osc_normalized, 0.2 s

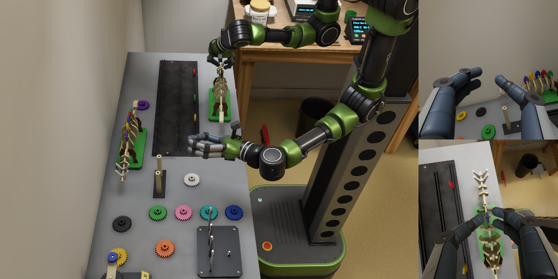R 402 -235 1036, -13 -46 -88, -99 11 9, 13, tips 0 -16 145, 12 15 147, -12 14 147. L 526 280 1128, 99 -5 12, -1 -94 -34, 22, tips 0 20 145, 12 -19 147, -12 -19 147. Base. Camera 546 1059 1945, -6 -69 -72, -100 4 5

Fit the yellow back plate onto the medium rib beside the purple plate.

[0.019, 0.025, 0.021, 0.000, 0.000, 0.000, 0.76, 0.000, -0.015, 0.000, 0.000, 0.015, 0.000, 0.000, 0.015, 0.000, 0.000, 0.000, 0.000, 0.000, 0.000, 0.000, 0.65, 0.000, 0.000, 0.000, 0.000, 0.000, 0.000, 0.000, 0.000, 0.000, 0.000, 0.000, 0.000]
